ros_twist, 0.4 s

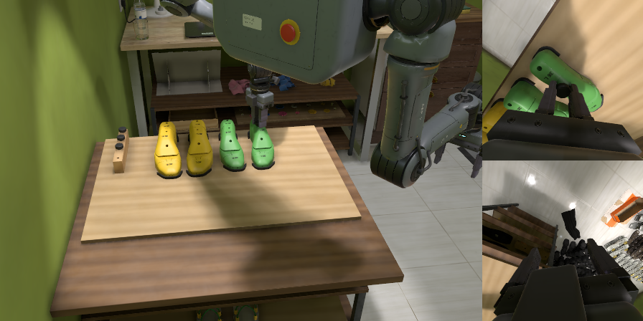R 425 -277 162, 0 0 -100, 0 -100 0, 94. L 319 368 106, 0 0 -100, -15 -99 0, 26. Base. Camera -768 -568 892, 61 57 -55, 68 -73 -1

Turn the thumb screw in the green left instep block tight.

right_twist: {linear: {x: 0.000, y: 0.000, z: 0.000}, angular: {x: 0.00, y: 0.00, z: 0.00}}
right_gripper: {position: 0.094}
left_twist: {linear: {x: 0.000, y: -0.001, z: -0.001}, angular: {x: 0.00, y: 0.00, z: -2.17}}
left_gripper: {position: 0.000}
cmd_vel: {linear: {x: 0.000, y: 0.000}, angular: {z: 0.000}}
